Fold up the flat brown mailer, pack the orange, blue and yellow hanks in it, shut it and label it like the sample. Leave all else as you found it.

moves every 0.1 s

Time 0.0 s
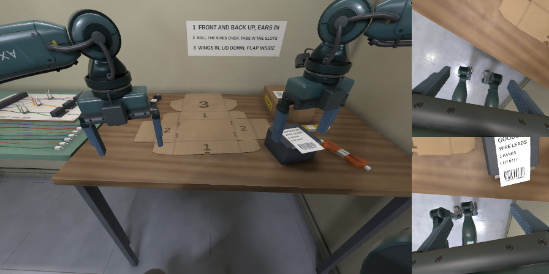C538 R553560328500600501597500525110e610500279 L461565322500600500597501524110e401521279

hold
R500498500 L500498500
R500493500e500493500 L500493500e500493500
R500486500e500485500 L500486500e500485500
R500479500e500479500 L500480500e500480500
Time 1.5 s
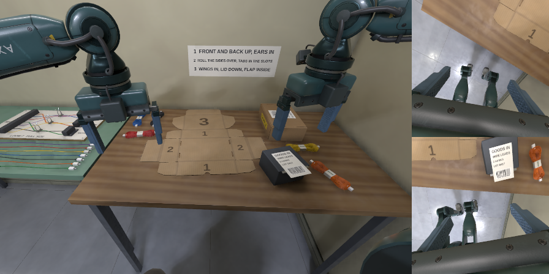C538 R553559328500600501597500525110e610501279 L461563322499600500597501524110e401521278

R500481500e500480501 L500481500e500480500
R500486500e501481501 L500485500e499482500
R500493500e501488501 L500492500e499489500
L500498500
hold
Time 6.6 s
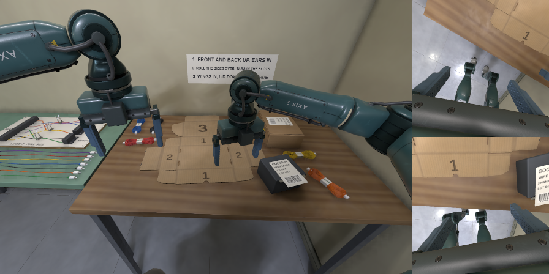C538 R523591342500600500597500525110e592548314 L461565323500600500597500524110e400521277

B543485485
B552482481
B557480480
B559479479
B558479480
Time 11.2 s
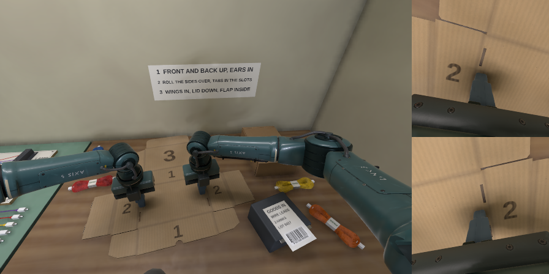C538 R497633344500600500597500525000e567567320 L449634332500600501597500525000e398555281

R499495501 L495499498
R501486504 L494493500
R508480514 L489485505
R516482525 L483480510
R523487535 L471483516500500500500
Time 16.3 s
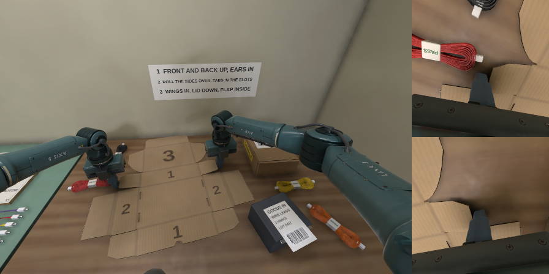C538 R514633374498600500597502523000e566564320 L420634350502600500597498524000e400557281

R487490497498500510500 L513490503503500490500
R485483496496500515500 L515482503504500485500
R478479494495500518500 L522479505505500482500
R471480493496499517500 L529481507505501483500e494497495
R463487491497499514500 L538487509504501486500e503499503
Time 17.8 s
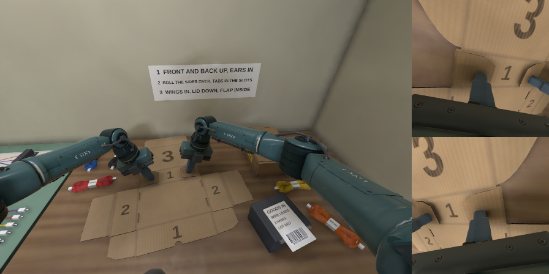C538 R483631367467594492591534523000e555569320 L451633358533594508591466522000e408563285

R513479503500500496500 L487479496499500504500
R526471506502500492500 L474471492498500508500
R537473504503500488500 L466473486497500511500
R546484496503500489500 L462484475497500511500
R550497484502500492500 L463497462498500509500
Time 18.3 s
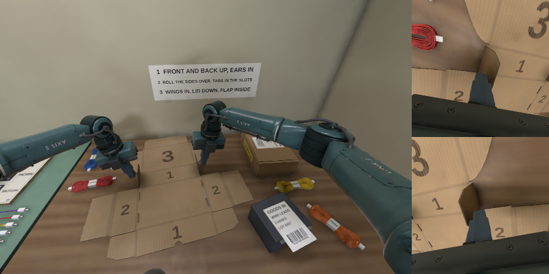C538 R501620367482598496596518523000e565562321 L436622349517598505596482523000e399553281

R547504469501500493500 L473504451498500507500
R539506458501500493500 L486506446498500506500
R534507453501500493500 L493507443498500506500e472492470
R532507452501500494500 L495508443497500506500e476492471
R530508452500500494500 L496508444497500506500e480495473
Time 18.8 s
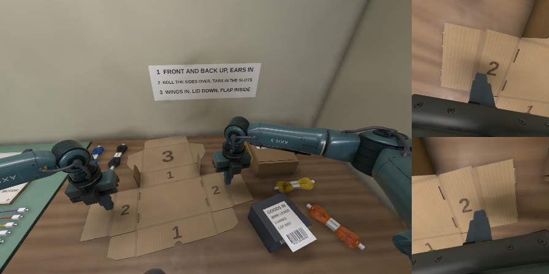C538 R520624344494600500597506523000e589561314 L428625320505600502597494523000e381549264

R528510454500500494500 L496510446498500506500e483499474
R521515462500500496500 L499515456499500504500e488503480
R514519470500500497500 L501520467499500502500e494507488
R508521479 L503521479e498507495
R503517487 L503518487e500508498
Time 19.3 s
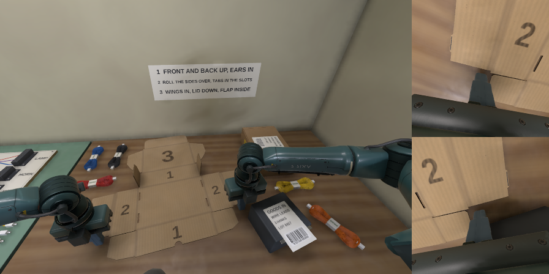C538 R529632328500600500597500523000e600563307 L428634302500600501597500524000e376551255

R496512493 L508512496e503507504
R489507495 L512507501499500500500
R488502497 L513503504
R490501498 L512502503
R493497499 L509498502
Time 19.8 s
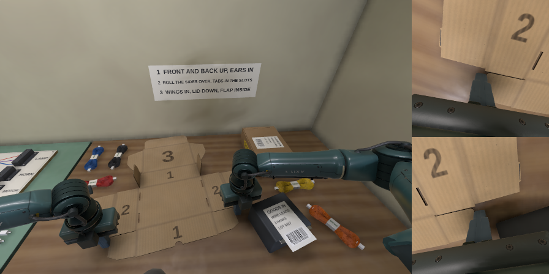C538 R525634326501600500597499523000e597565308 L432635302499600500597501524000e378553258

R495492500500499501500 L507493502
R493485499 L508485503
R490480498 L510479503
R487478497 L513478504
R486479497 L513479504
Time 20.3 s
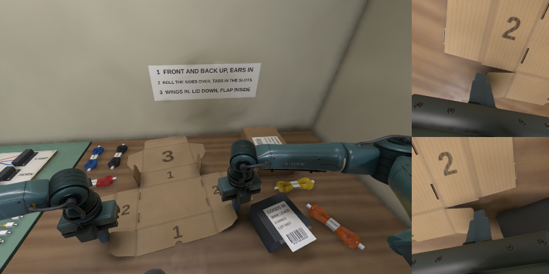C538 R523626326502600501597498523000e596563310 L434627302498600500597502524000e378550259

R494485499 L506485502
R504494502 L496494499
R513508504 L487508497
R515518503 L485518496
R510516502 L490516498
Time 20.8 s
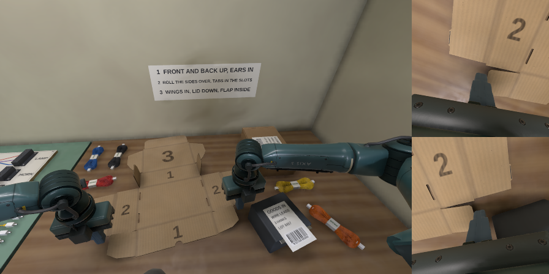C538 R527628326500600500597500524000e599562308 L431629301500600500597500524000e376550256

hold
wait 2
L500500500
R500501500 L500501500
R499510501 L501510499
R497518501500499500500 L503517499500499500500
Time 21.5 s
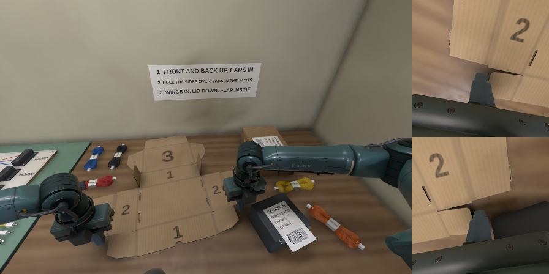C538 R527630327500600500597500524000e599563307 L430631301500600500597500524000e376551255

R493513500499499502500 L508513500501499498500
R489503497499500505500 L511503502501499496500
R487491496498500510500 L513491503503500490500
R484482495496500516500 L515482504504500484500
R477478494495500518500 L522477506505500482500e492493486
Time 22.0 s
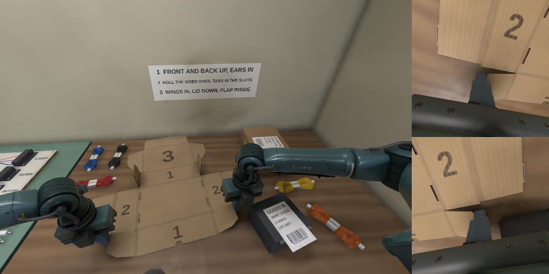C538 R523629326488599497596513524000e601564306 L435631302512599503596487525000e375552253

R470480492495500518500 L529479508505500483500
R463487490496499514500 L537487510504500486500
R462493491498500509500 L538493511503500490500
R462499491 L538499510
R465506491500500502500 L535507509
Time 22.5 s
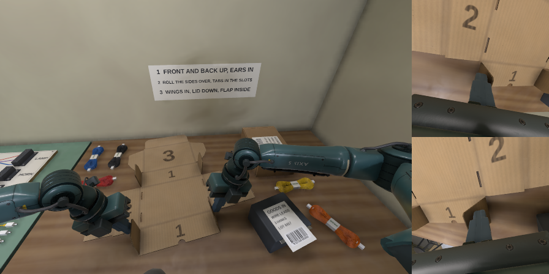C538 R505623322468594492591533523000e596566308 L452624306533594509591466523000e377553257

R470514492 L530515508
R476519494 L524519507
R485519496 L515519504
R492516498 L508516502
R497510499 L503509501
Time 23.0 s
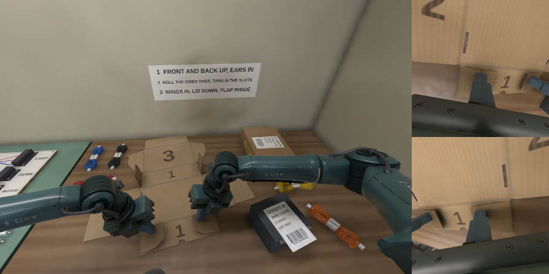C538 R495631319467594492591534523000e587572311 L463633309533594509591466523000e384559266

R499503500 L500501500
R504491501500500498500 L495489499499500501500
R511477503501500496500 L488476497499500504500
R522471506502500493500 L479470494498500507500e491477494
R529473507502500490500 L473473492497500510500e491476493
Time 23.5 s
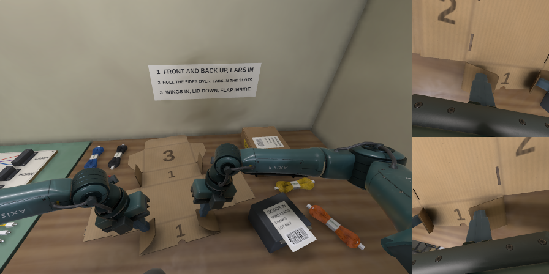C538 R499624320472596493593528524000e589568312 L458625308528596508593471524000e382554264

R529477508502500489500 L472478492497500511500e494477495
R522480508502500491500 L477481493496498511540e497483498
R506480511500500500500 L488481496495485509540e503486505
R488481515497500511500 L498481499494470507540
R469490517495500518500 L503487499495463504540
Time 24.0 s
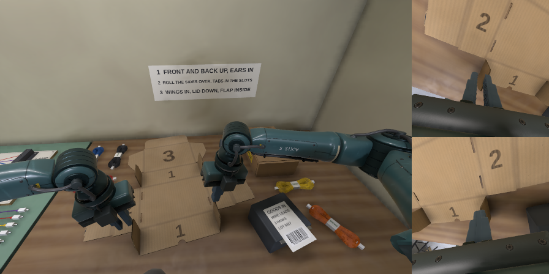C538 R506613325476597494594524524000e592561312 L449614305509600503589490545017e381545265

R454500516495500520500 L504493499496461502540
R446511510496500517500 L503498498496461501540
R445519506497500513500e468519508 L503499498496461502540
R449527500499500508500 L503499498497461502540
R455531496 L503498498498461502534e504497506
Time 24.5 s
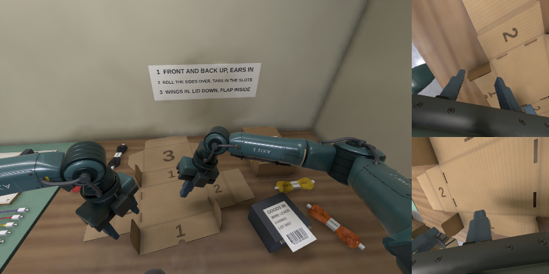C538 R480619330452587487584550522000e578570315 L451612304504600501537498593062e384544268

R463532494 L503498498499461502500
R472530494 L503499498499462502500
R482526496 L503503498499469501500
R489521497 L503506498499478501500
R495511499 L502505499499488501500
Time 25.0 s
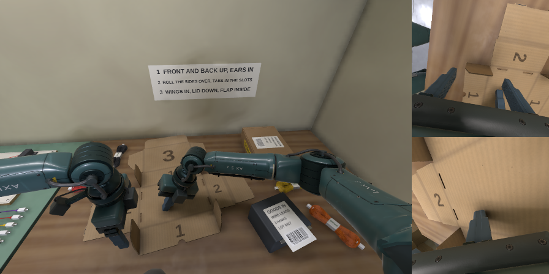C538 R466632328451586488584550522000e565578316 L452613303500600500479500598087e386545270

L501502500500496500500
L499500501
L499500501
hold
hold
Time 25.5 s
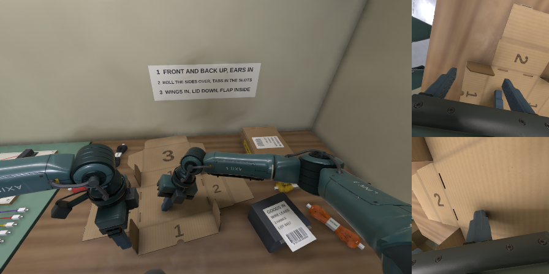C538 R466632328451586488583551522000e565578316 L452613303500600500475500597087e386545270

R500509499 L501509501
R500512499 L502518502
L501527502
L499530503
L497522508
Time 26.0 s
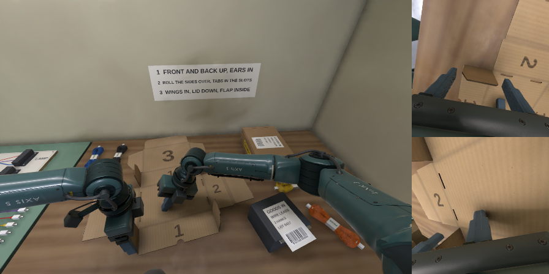C538 R466633329450586488583551522000e565578316 L453624304500600500475500597087e387550272

L496510514500499500500
L495497517e503494504
L494488519
L493483524
R500512498 L491484529
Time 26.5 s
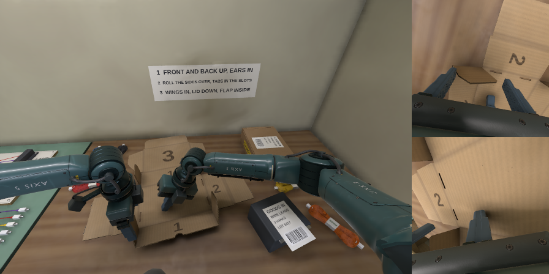C538 R466633329450586488583551522000e565578316 L451620313501600499475502597089e389549274

L490488533
L489493533
L490499535
L491504533
L493508529
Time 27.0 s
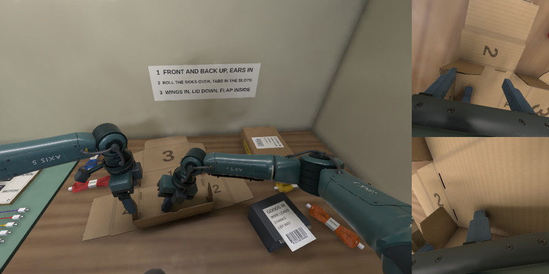C538 R466633329450586488583551522000e565578316 L447617328500600499474501597087e393547277

L495510525
L497511517
L499511511
hold
R500509498
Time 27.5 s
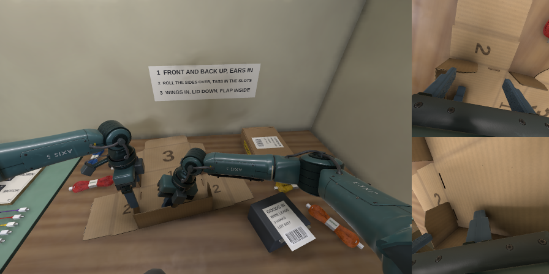C538 R466633329450586489583551522000e565578316 L446619333500600496475504597089e396549281

R503496498500501499500
R507480498502502499500
R510463499504502500500
R509454499504502501500
R504460492501501501500
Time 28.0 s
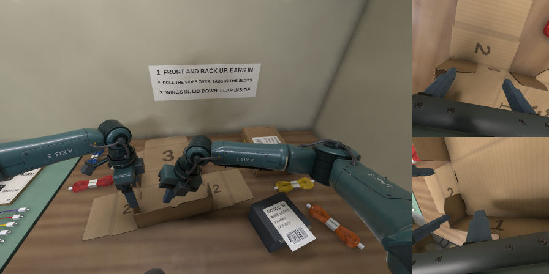C538 R470617327450586495584550522000e571572318 L447619332501600496475504597089e397549281

R498471483498499500500
R493485479495497499500
R491495480494497498500
R494500489496498499500
hold
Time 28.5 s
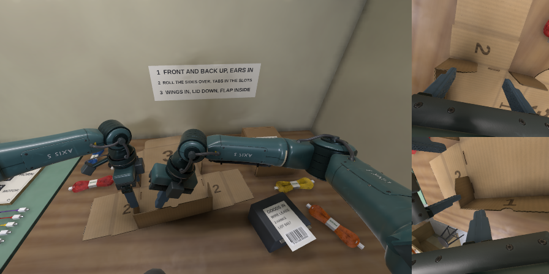C538 R467611318451587488584550522000e569569319 L447619333501600496475504597089e397549281

R500502501
hold
hold
hold
R499502502
R499502503
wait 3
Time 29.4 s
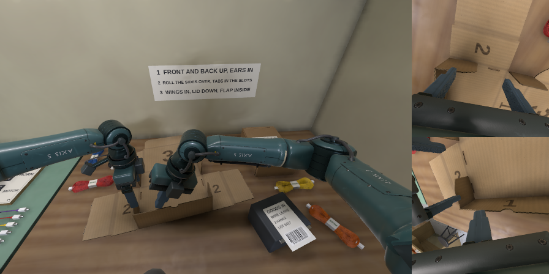C538 R467611318451586488584550522000e568569319 L447619333501600496475504597089e397549281

R500510501
R500519501
R500519502
R499514502 L498507507
R499515503 L497498511
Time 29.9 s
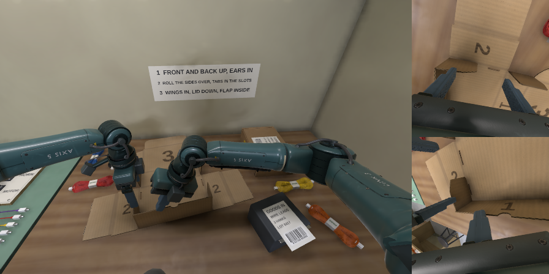C538 R467615319450586488583551522000e569572319 L446619333500600496475504597088e397549281

L494489516
R499514503500500498500 L491485526
L489486535
L487492545
L486500548
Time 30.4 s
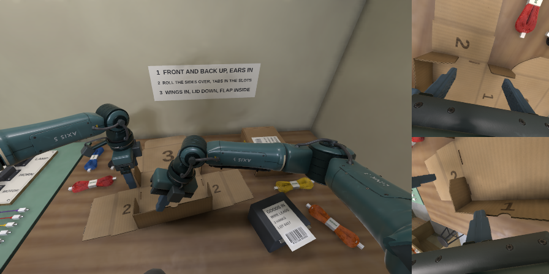C538 R467615318451586487583551522000e568571318 L443613345500600500474500597087e403547285

L489515537
L494529522
L496534511
L498529504
L501517495
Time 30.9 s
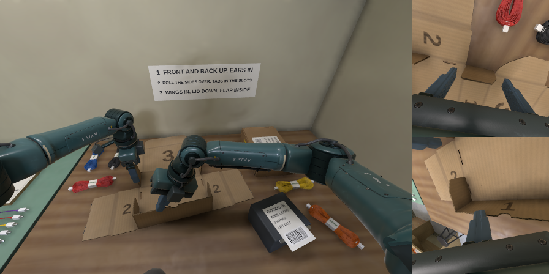C538 R467615318451586487583551522000e568571318 L439624358500600500474500597087e413554290

L503506488
L504495484
L504488484
L506486479
L507487476498500500491
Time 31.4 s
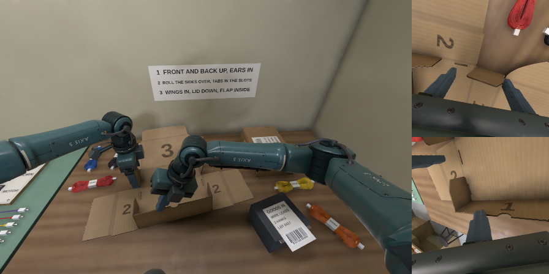C538 R467615318451586487583551522000e568571318 L441620351500600502474498597088e405551286

L508491473
L508496472497500499486e486492492
L508501472
L508507474497500499492
L507511477
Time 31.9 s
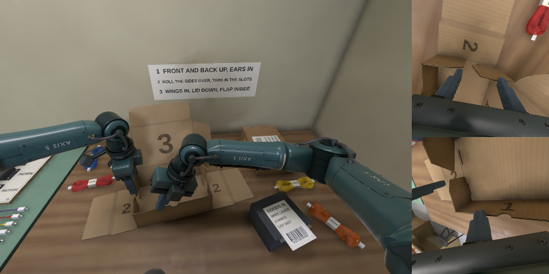C538 R467614318451586487583551523000e568571318 L445615338499600502474497597064e397546281

L506514481
L504515487
L502515492
L500513497
L500513497
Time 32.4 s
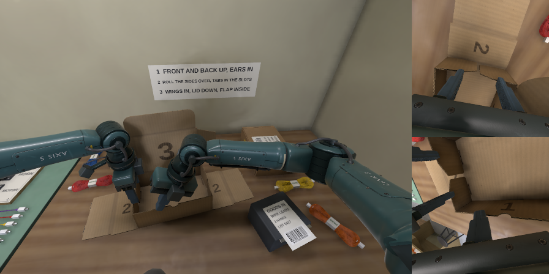C538 R467614318451586487583551523000e568571319 L447617333499600503474497596062e395547280

hold
R500511503
R505500504
R511489506
R520488510500501497500
R525491512501500496500
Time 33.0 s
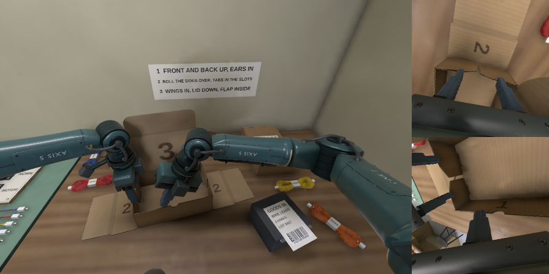C538 R471610320452587488584549522000e572568318 L447617332500600502474498597062e395547279

R533497516502500494500
R541498519502500492500
R549497522502500490500
R554496525502500490500e530481492
R557498526502500489500
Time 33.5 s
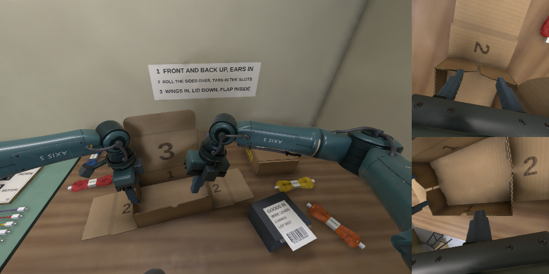C538 R494609330466593491590535524000e586562316 L447618332500600502474498597062e395547279

R557500527503500489500
R554507528503500489500
R551513530502500489500
R549520532502500489500
R546525533503500489500
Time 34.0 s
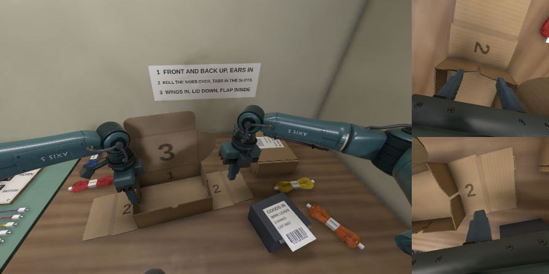C538 R523614345485599496596516525000e597558310 L447618332500600502474498597062e395547279

R543528533503500489500
R540529530503500489500
R529532522502499492500
R517534513
R506530506501500499500
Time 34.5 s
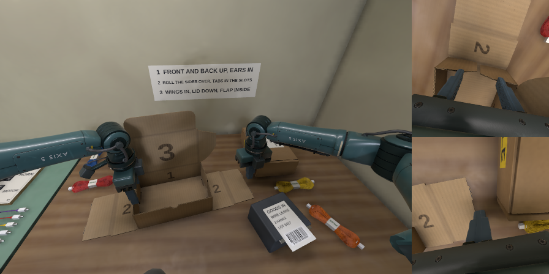C538 R541630358499600500597501526000e597561309 L447618332500600502474498597062e395547279

R501522502
R499513500
hold
hold
R496504500
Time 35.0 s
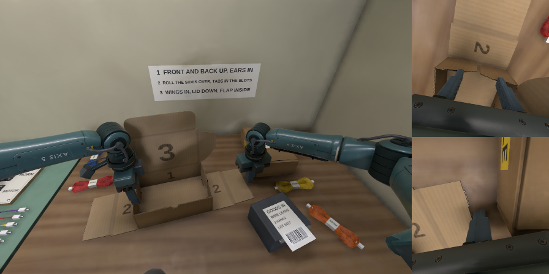C538 R541634358499600501597500526000e596563310 L447618332500600502474498597062e395547280

R493502500
R490502499499500500500
R489501499
R492497499
R493492499
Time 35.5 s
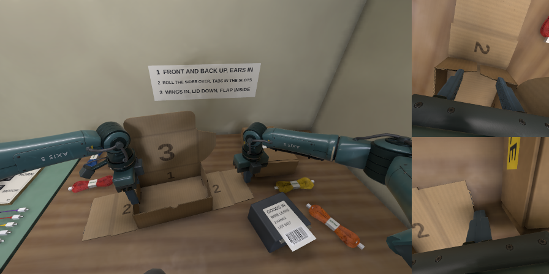C538 R539634358501600500597499525000e595563310 L447618332500600502474498597062e395547279

R491485499
R488480498
R484477497
R481478496
R478481495
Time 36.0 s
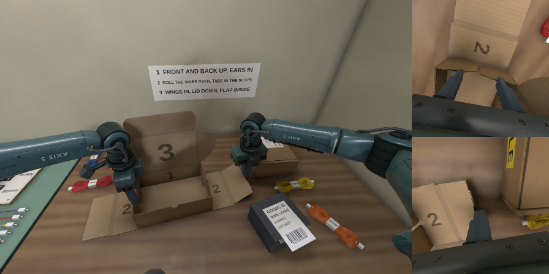C538 R536624357501600501597498525000e594560312 L447618332499600502474498597062e395547279

R480487496
R501499502
R522513507
R527525508
R515530505
